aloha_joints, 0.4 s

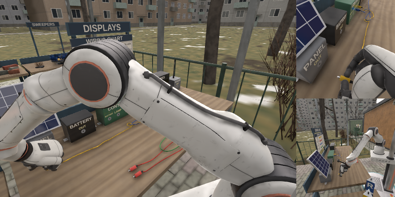R joints -61 51 77 -59 66 138, 527 554 45, 27 36 -89, 48 -85 -20, 0, tips 25 52 155, 26 81 156, 9 64 89, -15 61 79, -31 59 72. Torso joints 537. Base. Camera -66 272 594, 85 -27 -44, -31 -95 -1
[-1.061, 0.889, 1.342, -1.035, 1.158, 2.416, 0.00, 0.025, 0.052, 0.155, 0.026, 0.081, 0.156, 0.009, 0.064, 0.089, -0.015, 0.061, 0.079, -0.031, 0.059, 0.072, 0.537, 0.000, 0.000, 0.000]

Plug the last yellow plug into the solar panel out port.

[-1.000, 0.948, 1.275, -1.028, 1.117, 2.379, 0.00, 0.027, 0.061, 0.151, 0.027, 0.073, 0.152, 0.009, 0.064, 0.090, -0.015, 0.061, 0.079, -0.031, 0.059, 0.072, 0.537, 0.000, 0.000, 0.000]
